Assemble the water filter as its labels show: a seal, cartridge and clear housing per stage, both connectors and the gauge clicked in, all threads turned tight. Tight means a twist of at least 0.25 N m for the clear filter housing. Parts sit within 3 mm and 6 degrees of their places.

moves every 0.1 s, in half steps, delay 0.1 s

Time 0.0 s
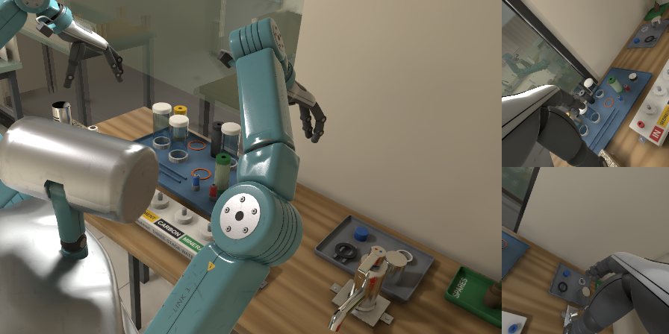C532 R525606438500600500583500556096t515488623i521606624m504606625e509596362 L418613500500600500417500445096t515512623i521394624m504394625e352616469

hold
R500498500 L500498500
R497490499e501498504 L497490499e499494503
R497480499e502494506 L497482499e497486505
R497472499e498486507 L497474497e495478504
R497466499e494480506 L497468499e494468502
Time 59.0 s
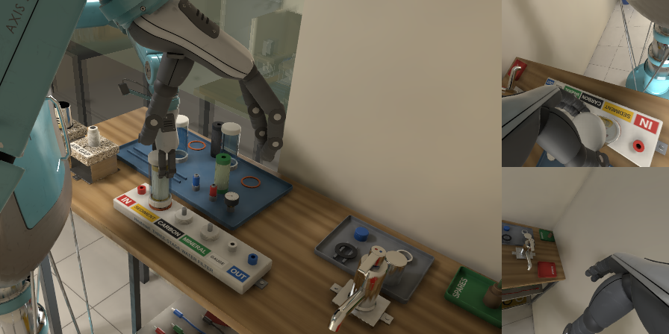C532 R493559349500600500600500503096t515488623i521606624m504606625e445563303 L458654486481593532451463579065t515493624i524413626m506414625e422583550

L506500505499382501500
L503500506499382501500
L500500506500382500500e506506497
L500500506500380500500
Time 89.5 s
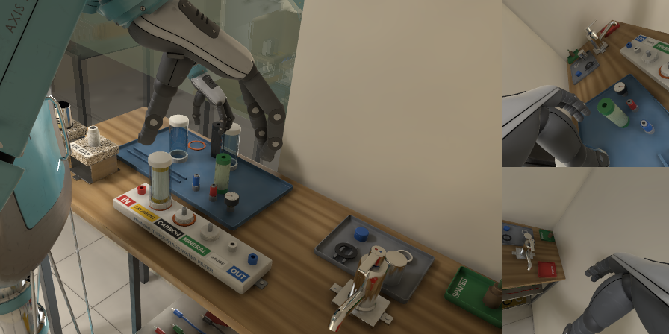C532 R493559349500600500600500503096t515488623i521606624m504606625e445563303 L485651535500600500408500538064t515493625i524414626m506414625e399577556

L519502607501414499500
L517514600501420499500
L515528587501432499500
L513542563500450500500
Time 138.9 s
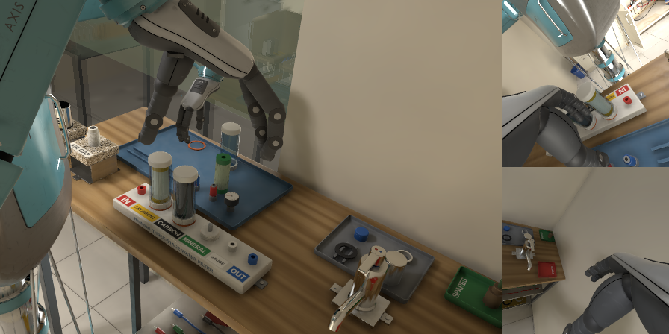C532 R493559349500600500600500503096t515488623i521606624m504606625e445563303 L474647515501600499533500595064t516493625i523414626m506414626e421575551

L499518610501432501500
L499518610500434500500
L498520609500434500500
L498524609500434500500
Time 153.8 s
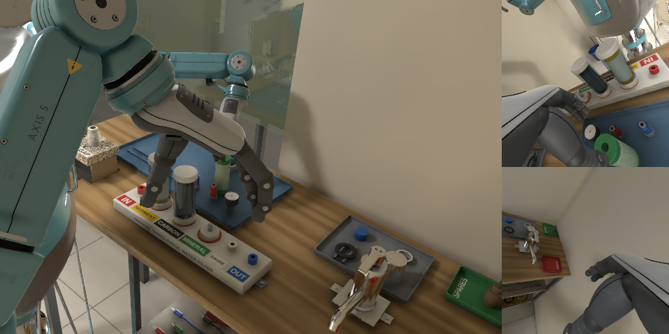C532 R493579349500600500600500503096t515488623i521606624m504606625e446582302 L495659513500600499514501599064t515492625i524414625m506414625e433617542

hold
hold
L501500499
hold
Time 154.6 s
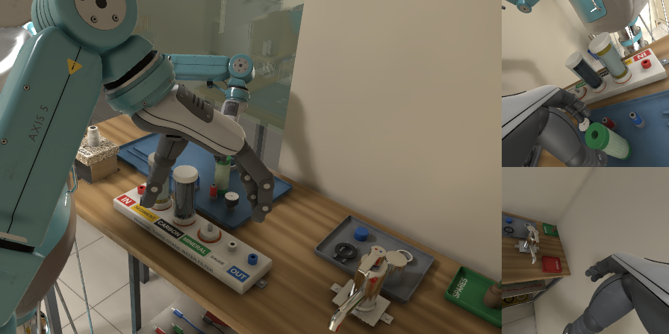C532 R493579349500600500600500503096t515488623i521606624m504606625e446582302 L496663517500600499514501599057t515490625i524418625m506418625e433618542

L500524500t500497500i500505500m500505500
L500516500t500497500i500505500m500505500
Lt500496500i500505500m500505500
Lt500496500i500505500m500505500
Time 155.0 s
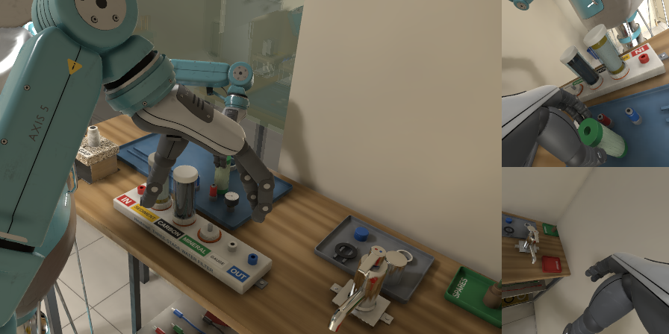C532 R493579349500600500600500503096t515488623i521606624m504606625e446582302 L496668517500600499514501599049t515487625i524424625m506424625e433620541

Lt500496500i500505500m500505500
Lt500495500i500505500m500505500
Lt500495500i500505500m500505500
Lt500494500i500505500m500505500
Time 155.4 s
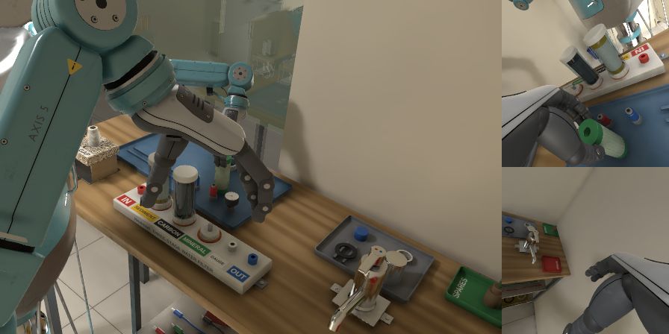C532 R493579349500600500600500503096t515488623i521606624m504606625e446582302 L496668516500600499514501599038t515482625i524430626m506429625e433620541

Lt500495499i499502499m500502499
Lt501485497i499506498m500506498
Lt502475494i498511497m500510496
Lt502473493i498513497m499512496
Lt502473492i498515496m499514495
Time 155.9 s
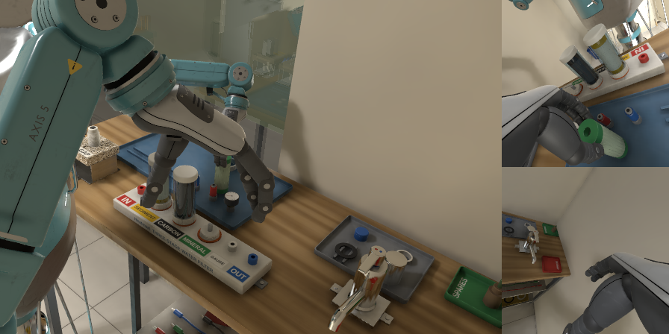C532 R493579349500600500600500503096t515488623i521606624m504606625e446582302 L496668517500600499514501599034t515480624i524431625m506431625e433620541

L500498500
L500482500
L499460499
L498438496
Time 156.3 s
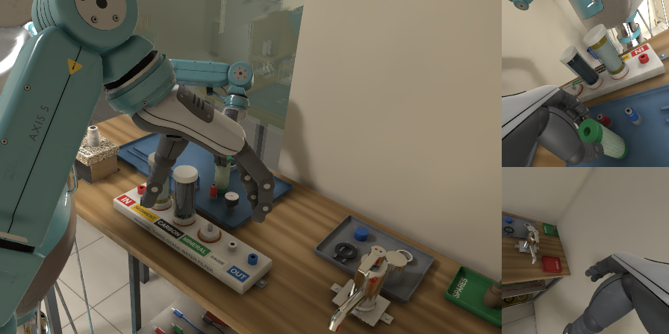C532 R493579349500600500600500503096t515488623i521606624m504606625e446582302 L496667517500600499514501599033t515479624i524431625m506431625e433619541

L498424487
L497426465e506476505
L497438441e510482501
L495454420
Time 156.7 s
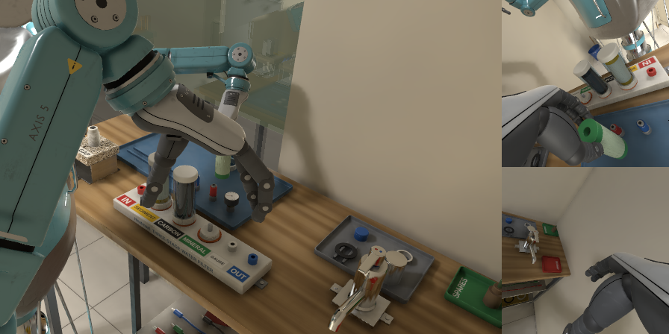C532 R493579349500600500600500503096t515488623i521606624m504606625e446582302 L495653513500600499514501599033t515479624i524431625m506431625e434615543

L493466404
L493478396
L493490393
L493500393
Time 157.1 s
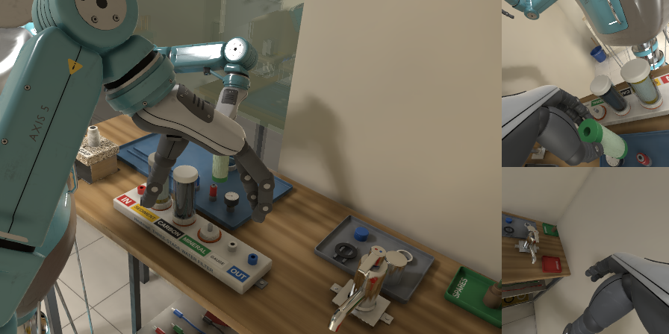C532 R493579349500600500600500503096t515488623i521606624m504606625e446582302 L494645494500600500514500599033t515479624i524431625m506431625e437615540

L493506393
L493512396
L492518403
L494522427
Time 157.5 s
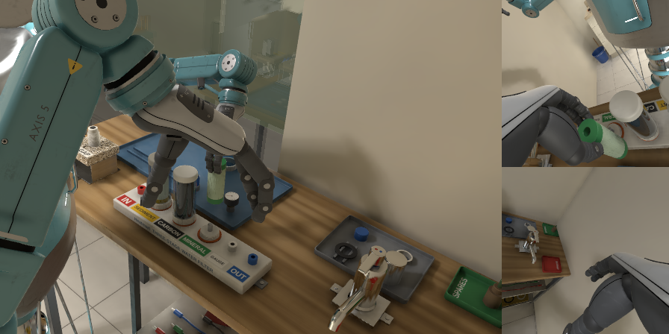C532 R493579349500600500600500503096t515488623i521606624m504606625e446582302 L492646472500600500514500599033t515479624i524431625m506431625e444620533

L497522453
L499514477
hold
hold
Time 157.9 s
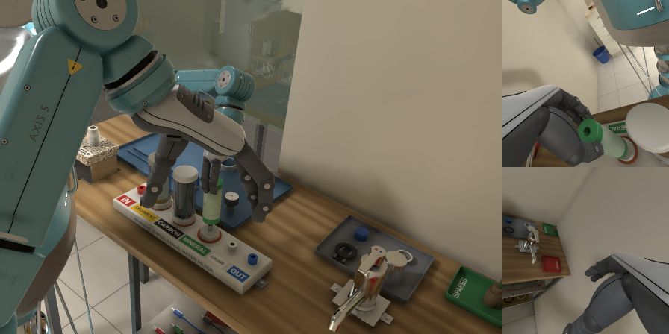C532 R493579349500600500600500503096t515488623i521606624m504606625e446582302 L492650461500600500514500599033t515479624i524431625m506431625e447623528

L499500501
hold
L500502500
L500506497
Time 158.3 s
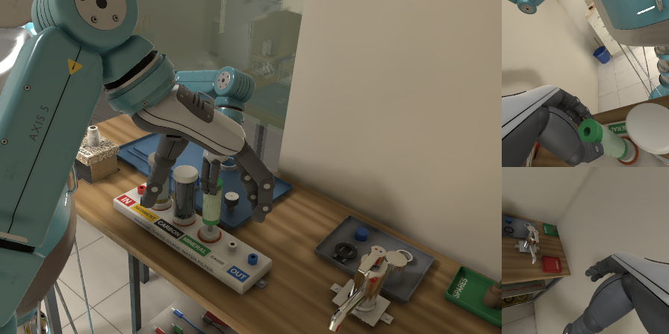C532 R493579349500600500600500503096t515488623i521606624m504606625e446582302 L491650461500600499514501599033t515479624i524431625m506431625e447623528

L498510496
L499510499
L500510500
L500510500e497498503
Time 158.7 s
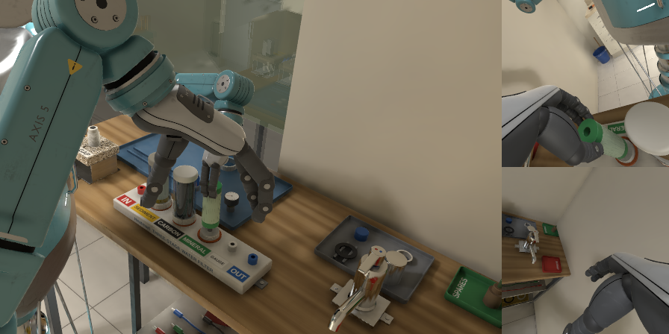C532 R493579349500600500600500503096t515488623i521606624m504606625e446582302 L491652460500600499514501599033t515479624i524431625m506431625e447624528

L500512500e497498503
L500510500
L500512500
L500512500
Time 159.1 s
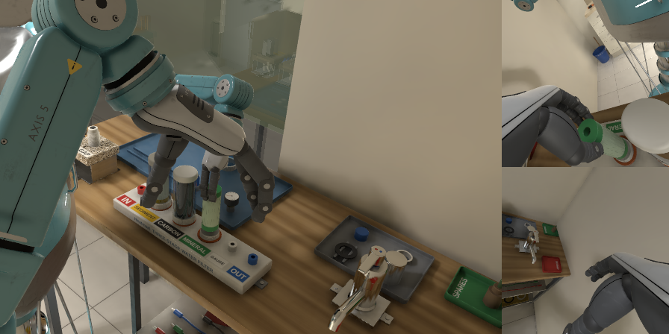C532 R493579349500600500600500503096t515488623i521606624m504606625e446582302 L491655460500600499514501599033t515479624i524431625m506431625e446624528

L500512500
L500510500t501474493
L500508500
hold
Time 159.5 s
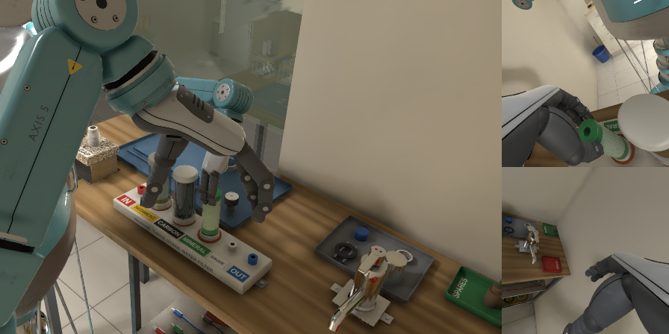C532 R493579349500600500600500503096t515488623i521606624m504606625e446582302 L491657460500600499514501599033t515479624i524431625m506431625e446625528

hold
L500498500t501478494i499513497m500512496
Lt500490499i499505499m500505499
Lt500501500i500499500m500499500
L500494500m500499500
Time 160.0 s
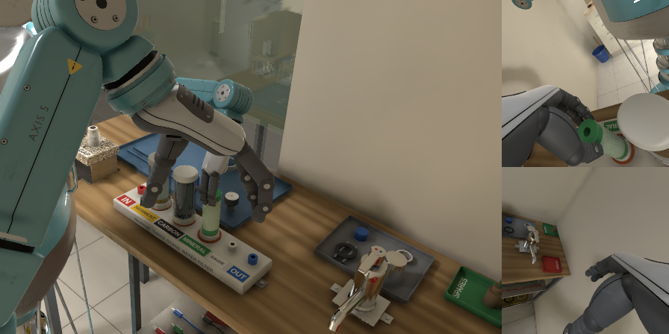C532 R493579349500600500600500503096t515488623i521606624m504606625e446582302 L491658460500600499514501599034t514480624i524431625m506431625e445625528

L500476500t500501500i500498500m500498500
L500456503500498500500t500501500i500498500m500498500
L501448517500490500500t500504500i500495500m500495500
L503452535500482500500t501508500i500490500m500490500
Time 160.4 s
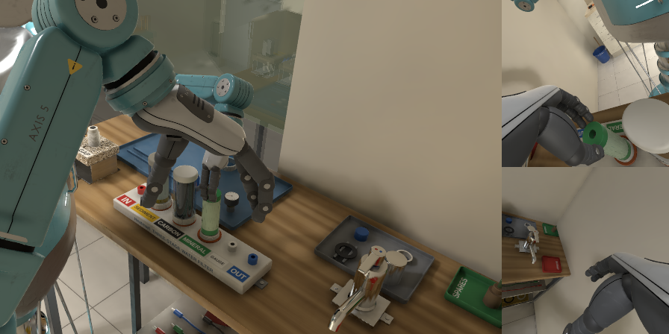C532 R493579349500600500600500503096t515488623i521606624m504606625e446582302 L491653460500600499514501599038t514482625i524429626m506429626e446623528

L506460565500468500500t501512500i500486500m500486500
L508470592501454501500t501514500i500484500m500484500
L507480607500446503500
L509490611499442501500t500505500
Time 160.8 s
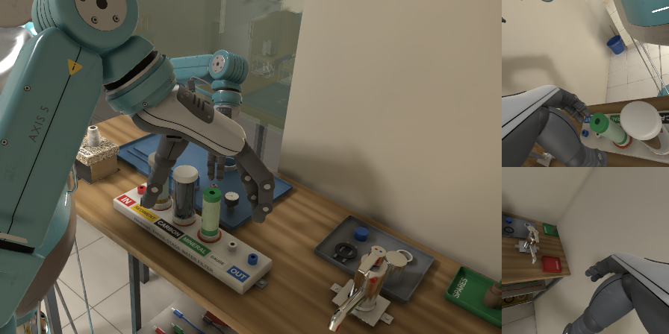C532 R493579349500600500600500503096t515488623i521606624m504606625e446582302 L493644473500600500492500600064t515493625i524415626m506415626e440618537

L510496613500442500500m501498500
L510500613500444500500
L509504611500444500500
L509508611501442501500
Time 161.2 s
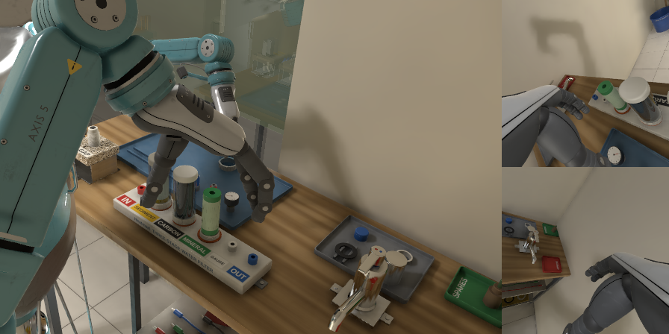C532 R493579349500600500600500503096t515488623i521606624m504606625e446582302 L495643496500600499452501588075t515498625i524409626m506409626e424612549

L510512610503442500500
L512514611501444499500
L510516610500444500500
L510518610500444500500
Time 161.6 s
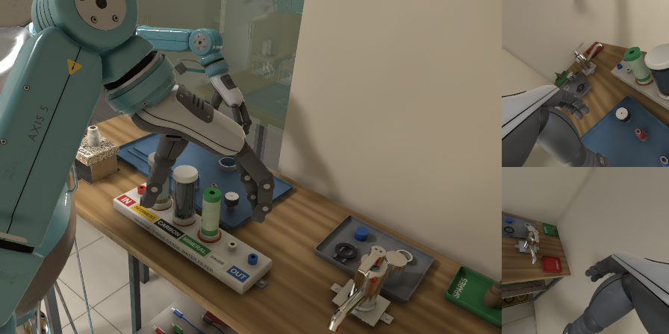C532 R493579349500600500600500503096t515488623i521606624m504606625e446582302 L497645520500600499420501561075t515498625i524409626m507409626e410604555

L510524607500446500500
L509530600501450501500
L506532576501462501500
L505528548501474499500
